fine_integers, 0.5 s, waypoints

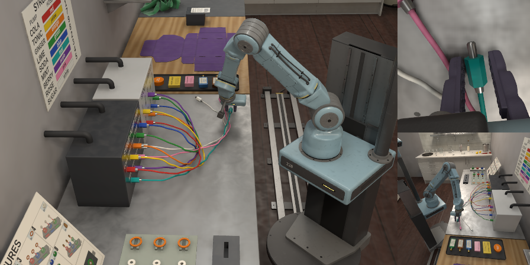R 133 -437 15, -31 -25 -92, -63 77 0, 23. Base. Camera 1356 788 1128, -53 -62 -58, -74 67 -3
13335,-43661,1473,9244,-25846,1932,2334,0,0,0

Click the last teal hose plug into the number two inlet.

14306,-42882,1461,9251,-25843,1925,2334,10,16,-5
